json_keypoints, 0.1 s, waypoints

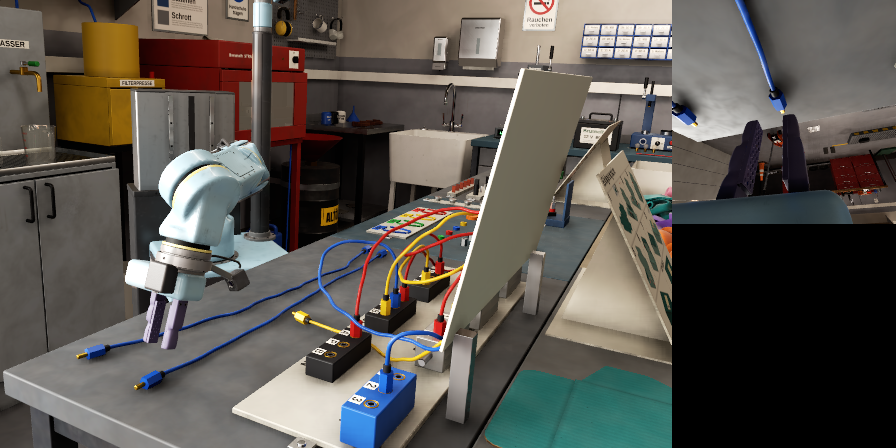R 783 -224 59, 18 -27 -95, 84 54 0, 21. Camera 1506 -349 393, -87 43 -24, 43 90 4
{"arm": {"points": [761.4, -191.3, 172.7, 765.3, -234.8, 59.0, 800.2, -212.5, 59.2]}}

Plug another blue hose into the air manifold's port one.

{"arm": {"points": [761.7, -191.1, 163.3, 767.8, -236.5, 50.5, 802.4, -213.6, 50.8]}}
